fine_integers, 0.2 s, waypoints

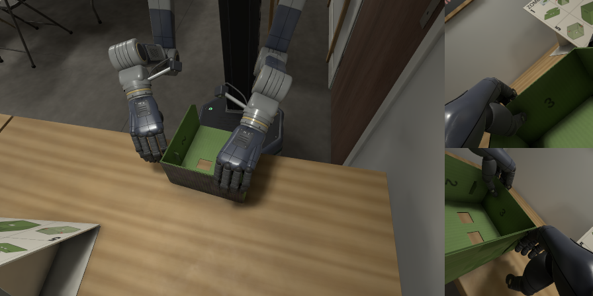R 591 -115 61, 22 11 -97, 88 40 25, 43, tips 15 17 124, 21 75 125, 4 76 125, -13 77 121, -27 79 109. L 680 60 81, 41 -15 -90, -84 31 -44, 0, tips 16 -42 123, 23 -55 125, 4 -52 124, -12 -50 122, -27 -53 109. Base. Camera 921 130 601, -54 -15 -83, -16 99 -7
59137,-11520,6146,16221,25153,3250,4312,1500,1745,12435,2058,7468,12512,412,7644,12509,-1260,7661,12132,-2741,7924,10937,68015,5999,8052,-16244,23240,-5381,0,1646,-4178,12264,2275,-5545,12497,354,-5239,12401,-1201,-5042,12158,-2745,-5256,10908,0,0,0

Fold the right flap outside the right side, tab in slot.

59205,-11104,5983,16176,25202,3190,4459,1513,1728,12435,2147,7729,12609,415,7651,12505,-1250,7648,12113,-2697,7902,10877,68131,5879,6840,-16211,23247,-5328,0,1937,-7084,10703,1981,-3763,11740,423,-4608,12080,-1140,-4642,11954,-2725,-5016,10823,3,6,4
